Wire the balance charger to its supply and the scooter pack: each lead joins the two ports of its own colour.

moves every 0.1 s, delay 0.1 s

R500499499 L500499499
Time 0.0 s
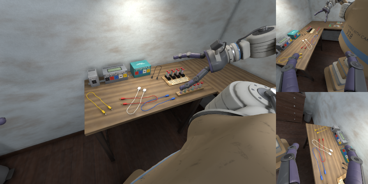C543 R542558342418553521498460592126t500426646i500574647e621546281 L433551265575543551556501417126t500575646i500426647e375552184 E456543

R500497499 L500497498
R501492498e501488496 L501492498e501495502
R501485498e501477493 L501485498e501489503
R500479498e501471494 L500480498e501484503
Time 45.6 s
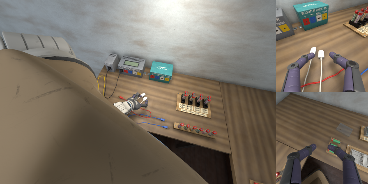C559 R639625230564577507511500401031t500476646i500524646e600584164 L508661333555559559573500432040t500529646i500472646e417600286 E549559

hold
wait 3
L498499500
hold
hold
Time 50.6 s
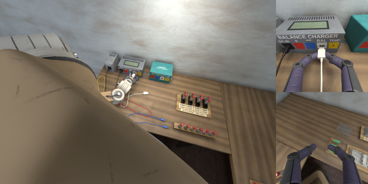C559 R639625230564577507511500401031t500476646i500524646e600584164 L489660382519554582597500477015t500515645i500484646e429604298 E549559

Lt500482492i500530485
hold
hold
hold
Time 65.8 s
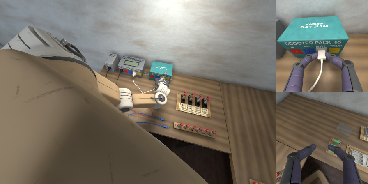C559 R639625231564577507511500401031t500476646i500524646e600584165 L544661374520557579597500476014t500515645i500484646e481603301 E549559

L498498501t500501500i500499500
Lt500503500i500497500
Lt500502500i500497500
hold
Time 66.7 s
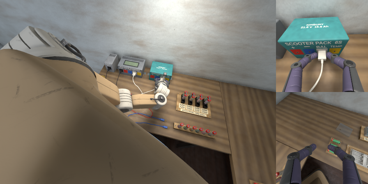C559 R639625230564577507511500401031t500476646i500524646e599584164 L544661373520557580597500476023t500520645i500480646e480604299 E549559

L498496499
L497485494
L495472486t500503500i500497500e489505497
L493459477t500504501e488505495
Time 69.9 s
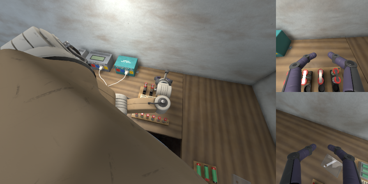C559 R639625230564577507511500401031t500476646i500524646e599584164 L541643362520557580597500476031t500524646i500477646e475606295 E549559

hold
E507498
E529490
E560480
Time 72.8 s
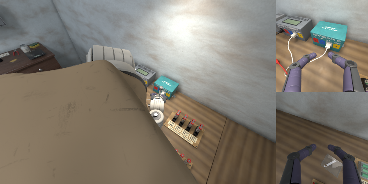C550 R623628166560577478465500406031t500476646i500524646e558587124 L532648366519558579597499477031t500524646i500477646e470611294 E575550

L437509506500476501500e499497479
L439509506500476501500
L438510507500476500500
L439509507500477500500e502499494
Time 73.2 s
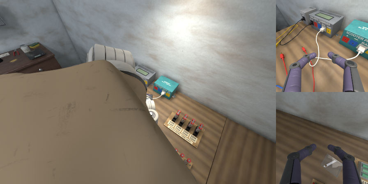C550 R623628166560577478465500406031t500476646i500524646e558587125 L505651369491558581599500511031t500524646i500477646e467609285 E575550

L439510507500476500500e503500498
L439513507500476500500e505501501
L439516508500477500500
L445520507499479500500
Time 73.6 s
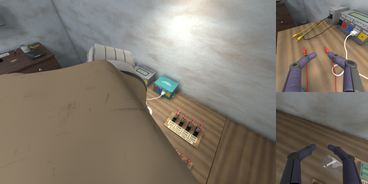C550 R623628166560577478465500406031t500476646i500524646e558587125 L482655372468558575592499540031t500524646i500477646e467609283 E575550

L453520506499482500500
L467514504499487500500
L480506502500492500500
L490501501
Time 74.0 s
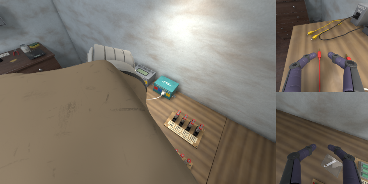C550 R623628166560577478465500406031t500476646i500524646e558587124 L462663374450559563578499563031t500524646i500477646e467610287 E575550

hold
L499499500
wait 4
L500500500
hold
hold
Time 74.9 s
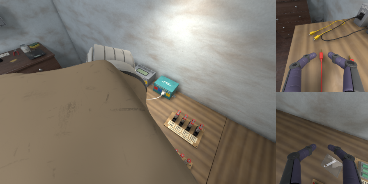C550 R623628166560577478465500406031t500476646i500524646e558587125 L460664374449559563577499564031t500524646i500477646e467610288 E575550

hold
L498504500t500498499i500504499
L497510501499499500500t500490497i500514496
L495517503t500496499i500506499
L495522504t500489497i500516495
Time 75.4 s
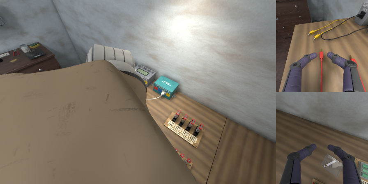C550 R623628166560577478465500406031t500476646i500524646e558587125 L460666374448559562577500564023t500521645i500481645e468610289 E575550

L495520504500500500500t500499501i500502501
L496514502t500504502i500493503
L499507501i500488505
Lt500495499i500507498
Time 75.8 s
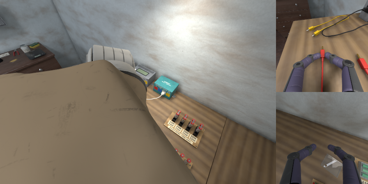C550 R623628166560577478465500406031t500476646i500524646e558587125 L458674376447559562576500565013t500517645i500487644e469611291 E575550

Lt500478490i500533482
Lt500465479i500548464
Lt500465476i500545462
Lt500465476i500545462
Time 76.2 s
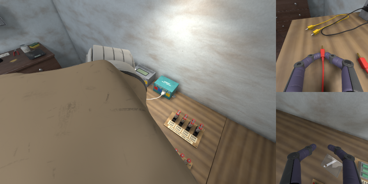C550 R623628166560577478465500406031t500476646i500524646e558587125 L458674376448559562576500565006t500514644i500491643e469611291 E575550

hold
hold
L500492499t500466477
L502482500500501500500
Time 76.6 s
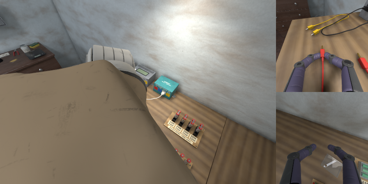C550 R623628166560577478465500406031t500476646i500524646e558587125 L458674376448559562576500565006t500513643i500491643e469611291 E575550

L509469501500507500500t500467479i500543466e487496494
L519462502500514500500t500472484i500538474
L532467503500522500500t500477488i500532480
L543478505500529501500t500479490i500530483
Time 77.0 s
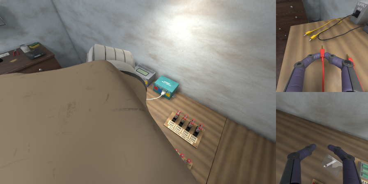C550 R623628166560577478465500406031t500476646i500524646e558587124 L463663376454559567582500557006t500513643i500490643e464609288 E575550

L552487506501535500500t500475487i500534478e467488499
L554494507501537500500t500471483i500539472e462486510
L556498507501539499500t500468480i500543467
L557500508500539499500t500466476i500546461
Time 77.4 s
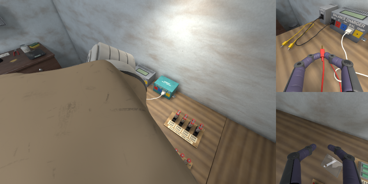C550 R623628166560577478465500406031t500476646i500524646e558587125 L484657379488558580599501514006t500513644i500490644e452605288 E575550

L558501509500539499500
L558504511500539499500
L555510515499534499500e491489558
L549514518499528500500
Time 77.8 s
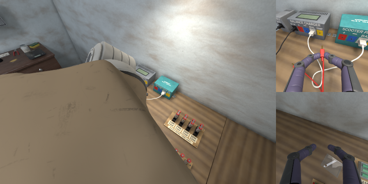C550 R623628166560577478465500406031t500476646i500524646e558587125 L510658383532558575592501461006t500512643i500490644e442600303 E575550

L535513516499519500500
L520509511499511499500
L509504505
Lt500468479i500544465
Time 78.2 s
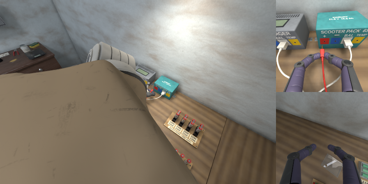C550 R623628166560577478465500406031t500476646i500524646e558587124 L526663389552558563577501436006t500512643i500490644e445599319 E575550

Lt500473484i500539473
Lt500478488i500533480
Lt500483492i500526486
Lt500486494i500522489
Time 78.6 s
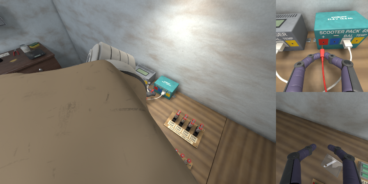C550 R623628166560577478465500406031t500476646i500524646e558587124 L527664389553558562576500435006t500513643i500490644e446599320 E575550

hold
hold
hold
hold
hold
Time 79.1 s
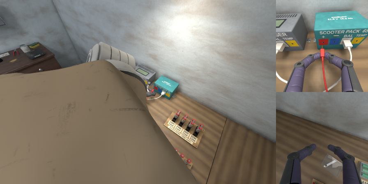C550 R623628166560577478465500406031t500476646i500524646e558587124 L527664389553558562576500435007t500514644i500490644e446599320 E575550

hold
hold
L500498499
hold
hold
Lt500484492
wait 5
L502498501
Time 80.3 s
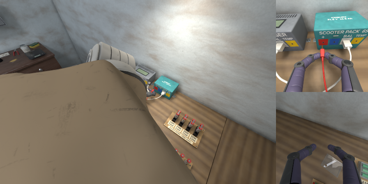C550 R623628166560577478465500406031t500476646i500524646e558587124 L527664389553558562576500435007t500514644i500490644e446599320 E575550

L506497503500500501500
L506498503
L504498502
L502499502
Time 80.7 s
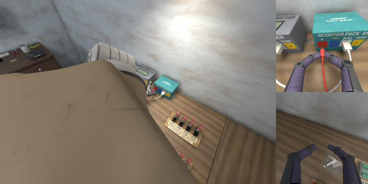C550 R623628166560577478465500406031t500476646i500524646e558587124 L529663390552559562576501435007t500514644i500490644e447599321 E575550

L502498503
L504498505
L505499507
L506499508t500482491i500525486
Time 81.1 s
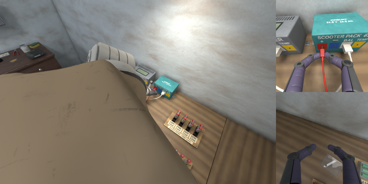C550 R623628166560577478465500406031t500476646i500524646e558587124 L531663392552559562576501435007t500513644i500490644e449600322 E575550

L508498510t500478489i500530482
L507498510t500475486i500535477
L508497511t500471483i500539473
L508498511t500469480i500543467
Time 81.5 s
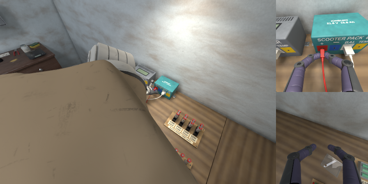C550 R623628166560577478465500406031t500476646i500524646e559587125 L533664394552559562576501435006t500513644i500490644e451600324 E575550

L508498511t500466477i500546461
hold
hold
hold
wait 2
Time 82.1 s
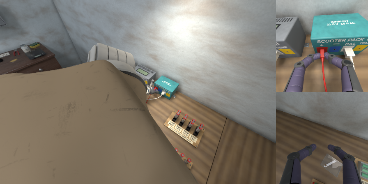C550 R623628166560577478465500406031t500476646i500524646e559587125 L534663395552559561576501435006t500512643i500490643e453601325 E575550

L502498504
L499498501t500473484i500538474
L499498500t500490496i500515494
Lt500501500i500500501
Li500501500
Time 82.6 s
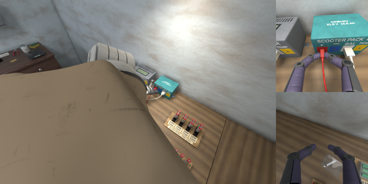C550 R623628166560577478465500406031t500476646i500524646e558587124 L533663394552559562576501435007t500513644i500490644e451600323 E575550

Lt500499499i500501499
hold
hold
L496490498500499499500i500503499
L490480496501497499500t500497499e486493497
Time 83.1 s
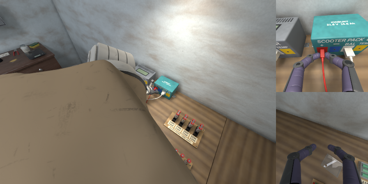C550 R623628166560577478465500406031t500476646i500524646e558587124 L533663394552559562576501435010t500515644i500488644e451601323 E575550

L479468496503491497500
L470460498505485494500t500507501i500491501
L461461506508476491500t500509502i500488502
L455466515511466491500t500509502i500488502
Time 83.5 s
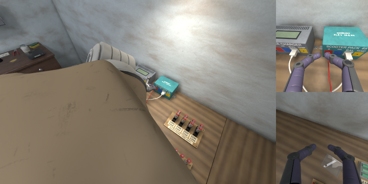C550 R623628166560577478465500406031t500476646i500524646e558587124 L526652393547554570583499444009t500514643i500489644e444598318 E575550

L453477521510458493500t500505502i500493502
L455490520507456495500t500503501i500496501
L459504511501455497500i500498501e573527488
L467516497495459499500t500501500
